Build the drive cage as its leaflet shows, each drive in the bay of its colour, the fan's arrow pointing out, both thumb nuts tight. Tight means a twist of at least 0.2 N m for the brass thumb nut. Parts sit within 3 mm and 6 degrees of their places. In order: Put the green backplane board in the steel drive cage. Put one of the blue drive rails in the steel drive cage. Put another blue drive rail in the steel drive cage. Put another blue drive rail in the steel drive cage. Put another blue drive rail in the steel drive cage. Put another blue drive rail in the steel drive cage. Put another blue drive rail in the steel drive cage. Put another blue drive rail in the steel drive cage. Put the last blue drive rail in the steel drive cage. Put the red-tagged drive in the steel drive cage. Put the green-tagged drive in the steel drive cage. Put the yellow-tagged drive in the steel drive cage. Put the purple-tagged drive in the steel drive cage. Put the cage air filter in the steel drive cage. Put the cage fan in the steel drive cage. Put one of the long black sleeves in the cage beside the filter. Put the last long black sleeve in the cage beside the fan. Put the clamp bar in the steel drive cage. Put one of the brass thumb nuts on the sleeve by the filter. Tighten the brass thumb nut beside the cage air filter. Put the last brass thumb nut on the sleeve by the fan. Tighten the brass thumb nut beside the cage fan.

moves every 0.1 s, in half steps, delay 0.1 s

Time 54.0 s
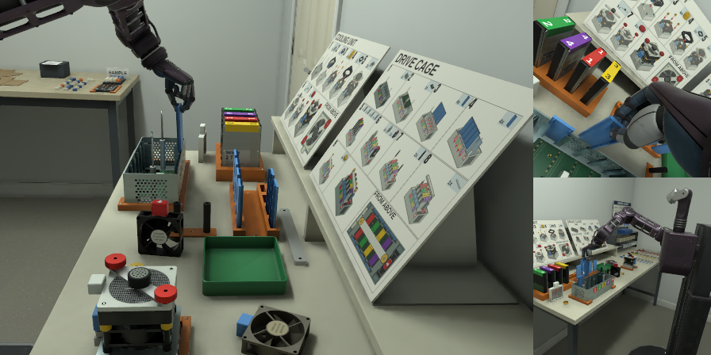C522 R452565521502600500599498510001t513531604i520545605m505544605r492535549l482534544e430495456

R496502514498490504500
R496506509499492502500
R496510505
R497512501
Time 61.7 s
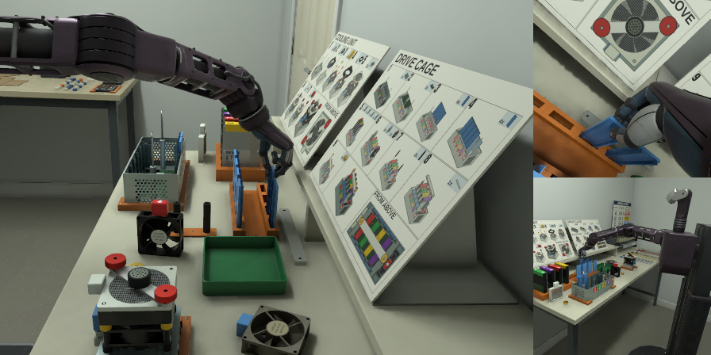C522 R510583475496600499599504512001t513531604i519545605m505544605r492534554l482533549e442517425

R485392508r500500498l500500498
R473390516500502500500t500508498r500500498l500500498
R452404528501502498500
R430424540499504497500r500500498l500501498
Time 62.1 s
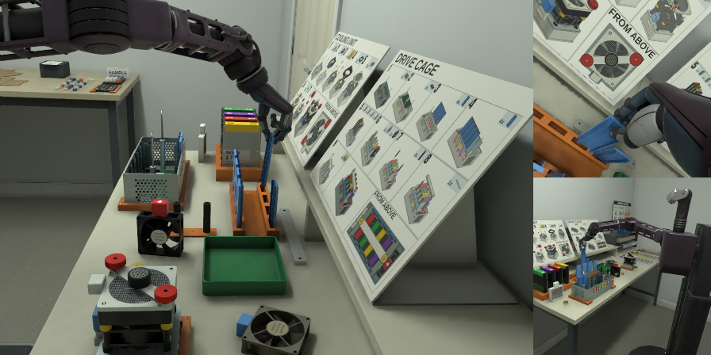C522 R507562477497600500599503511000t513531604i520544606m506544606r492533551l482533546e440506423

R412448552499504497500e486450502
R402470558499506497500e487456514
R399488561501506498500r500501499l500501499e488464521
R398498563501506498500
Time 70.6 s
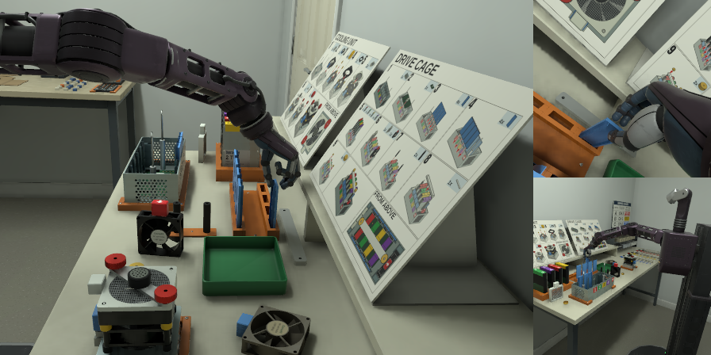C522 R512587459496600499599504511009t513529605i520550606m506551605r491534555l482533549e441520415

Rt500505500i500494500m500495500
Rt500505500i500494500m500495500
Rt500500499i500499499m500495500
Rt500504499i499497499m500499500
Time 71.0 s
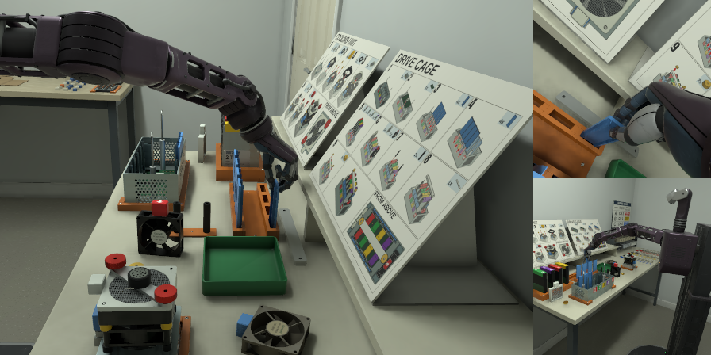C522 R512587459496600499599504511001t513531605i521545606m506546606r491534555l482533549e441520415

R497486501t500510496i499495498m499498498r500500499l501500499
R497462501t501512496r500500497l501500498
R496430503t501510497i499495498e493462490
R495402502m500497498l500500498e492448489
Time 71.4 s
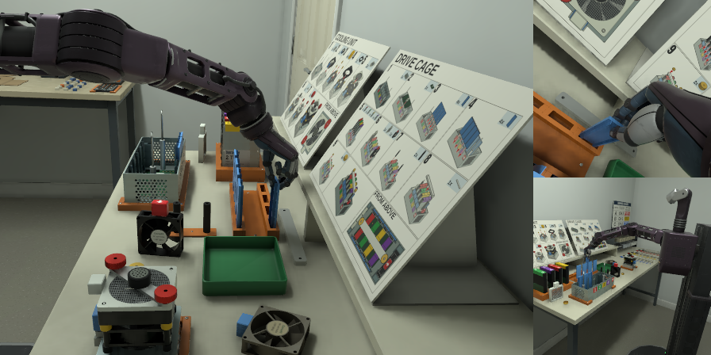C522 R512580459496600500599504510000t513532605i521544606m505546605r491534553l482533548e441517414

R485388508m500496498r500500498l500500498e488442488
R469388519r500500498e486442487
R447402533500502500500e484444488
R427424548499504497500r500500498l500501498e484448492
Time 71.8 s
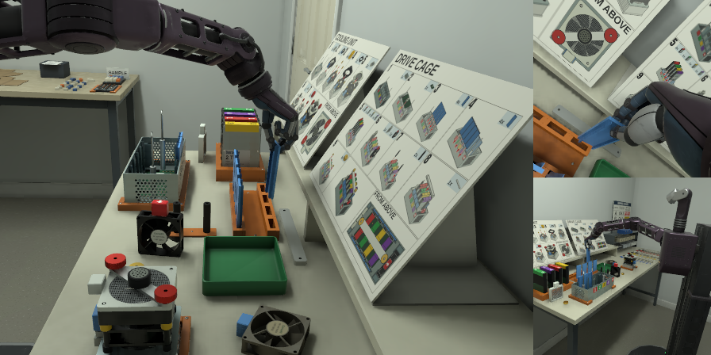C522 R507559463497600500599503510000t512533605i521544606m505546605r492534551l482533546e438505411

R411450558499506497500e486456498
R403474565499506497500e489464508
R400492568501506498500e492470518
R397498569502504496500r500501499e494472528
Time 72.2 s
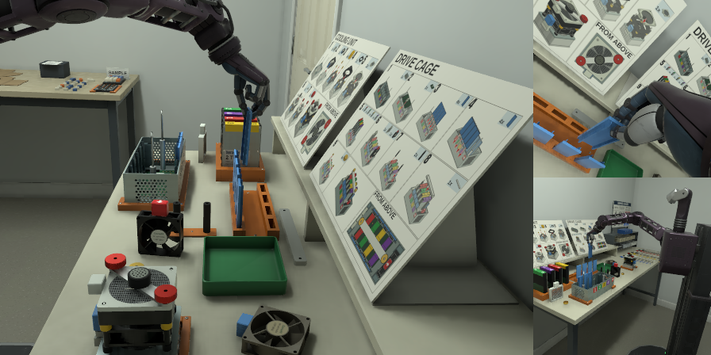C522 R491553473499600500600501507000t512533605i521544606m505546605r492534549l482534544e436497413

R397500569501504498500e496474538
R397500569499506497500e495472548
R398502567499506497500e487460565
R404502563499506497500e477448573
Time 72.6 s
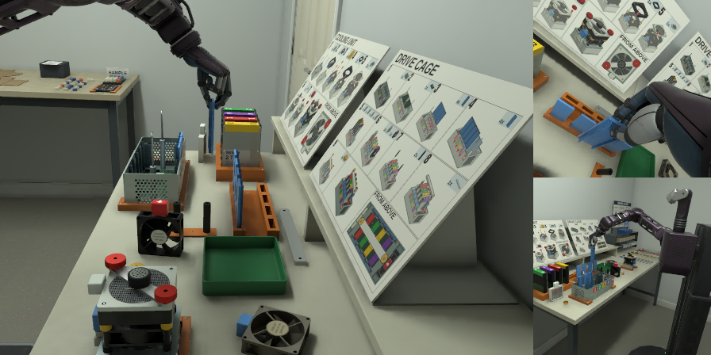C522 R472553486502600500600498503000t512533605i521544606m505546605r492535549l482534544e434491422

R417514554501504498500e475456572
R433536544501504498500e487484565
R455550530e501508549
R477554516
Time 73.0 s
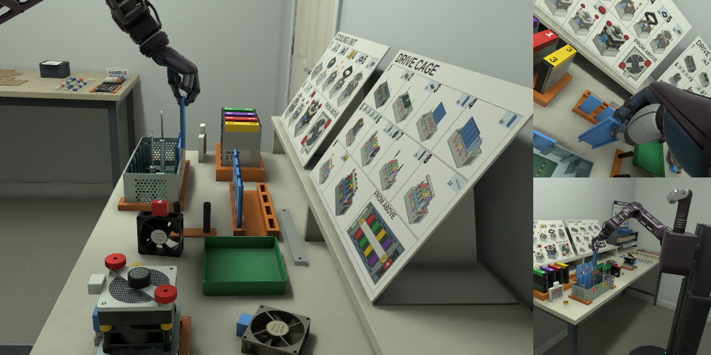C522 R456557496504600500600496500000t512533605i521544606m505546605r492535549l482534544e431486435

R490542507
hold
R496504500
hold
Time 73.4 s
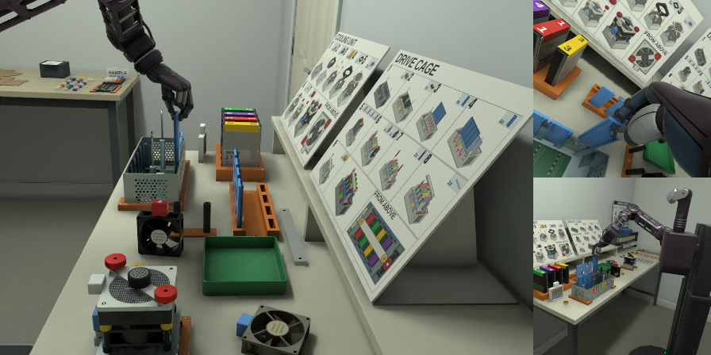C522 R455564498504600500600496500000t512533605i521544606m505546605r492535549l482534544e433489438

Rt503509497i498495498r500501499
hold
R498502510
R497506516501502503500
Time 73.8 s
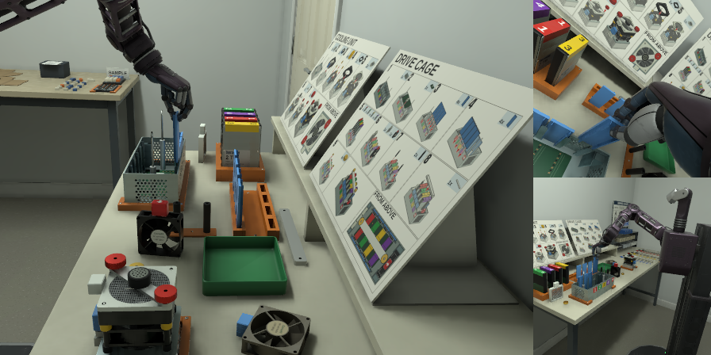C522 R455564498504600500600496500000t513533605i520545606m505546605r492535548l482534544e433489438

R496510514
R497512507
R497514501
R497512501
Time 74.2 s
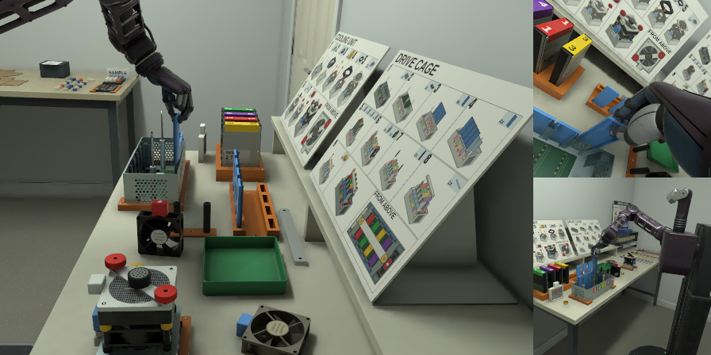C522 R454567500502600501600498499000t513533605i520545606m505546605r492535548l482534544e433491440

R497508501
R497502501
hold
hold
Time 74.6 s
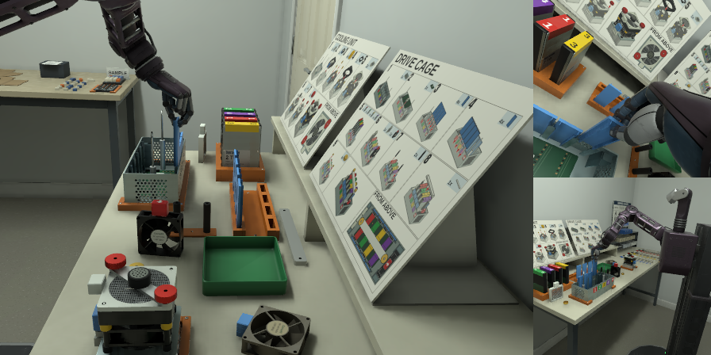C522 R454568500502600501600498499000t513533605i520545606m505546605r492535548l482534544e434492440

R497516501
R497534501
R497552501498500499500e507526519
R497558501
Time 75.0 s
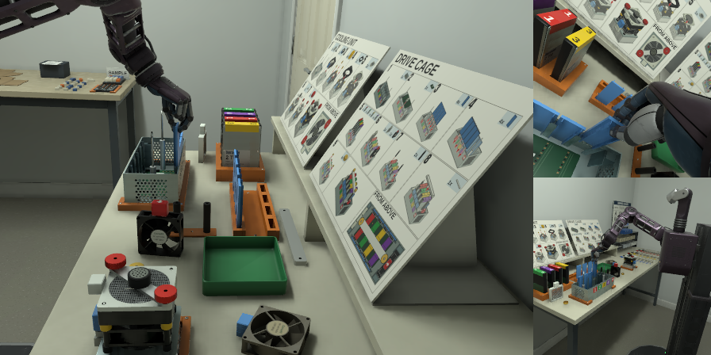C522 R454574500502600500600498499000t513533605i520545606m505546605r492535548l482534544e435495442

R496560503
R497554501
R497542501
R497530501t501507498i499496499m500497499
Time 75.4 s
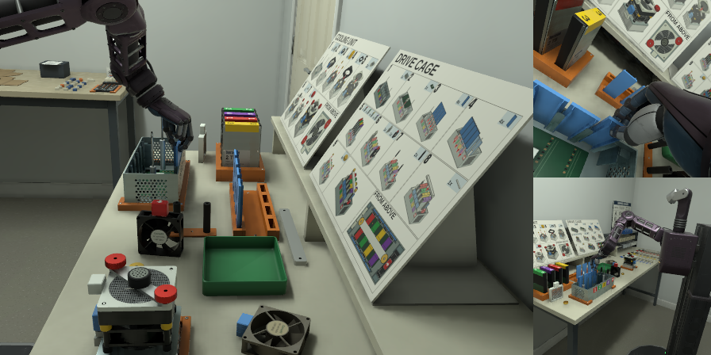C522 R454585500502600500600498499000t513533605i520545606m505546605r492535548l482534544e437502445

Rt500502500i500499500m500499500
Rt500499500i500501500m500501500
Rt500497500i500503500m500503500
Rt500495499i500505499m500505499
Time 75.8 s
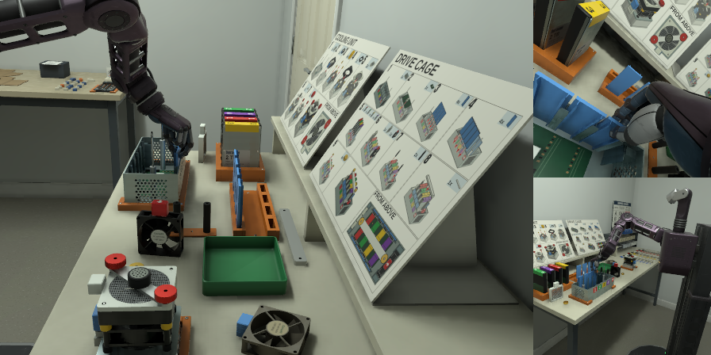C522 R454587500503600500600497499005t513530605i520547606m505549605r492535548l482534544e437503446

Rt500493500i500509500m500507500r500499503l500499502
Rt500495500i500507500m500504500l501498503
Ri500504500l500499505
Rr500500502
